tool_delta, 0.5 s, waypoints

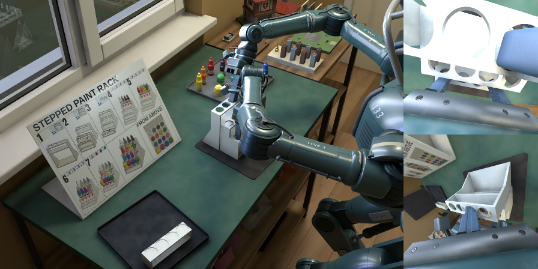R 96 852 1137, -27 79 -55, 59 59 55, 0. L 141 937 1080, -1 100 1, 64 0 76, 76. Base. Camera 1766, 0 66 75, 100 0 0

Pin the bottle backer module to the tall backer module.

R497503505496498501501 L491500501500499499490 B500500500
